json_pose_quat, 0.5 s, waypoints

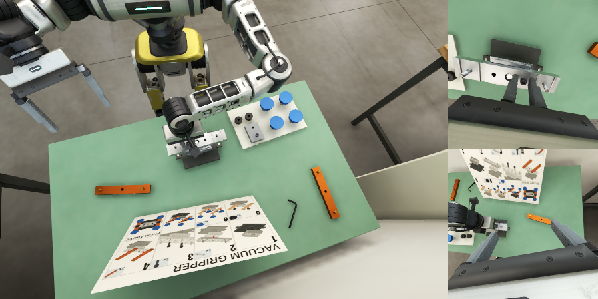R 429 -155 348, 52 24 -82, 42 -91 0, 110. L 431 53 105, 0 0 -100, 14 -99 0, 22. Base. Camera 690 119 762, -32 8 -94, 13 99 4
{"right": {"position": [0.429, -0.155, 0.348], "rotation": [0.066, -0.932, -0.203, -0.294], "gripper": 0.110}, "left": {"position": [0.431, 0.053, 0.105], "rotation": [0.002, 0.998, 0.071, 0.000], "gripper": 0.022}, "base": [0.000, 0.000, 0.000]}

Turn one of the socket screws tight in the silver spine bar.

{"left": {"rotation": [0.002, 0.926, 0.378, 0.000], "gripper": 0.000}}
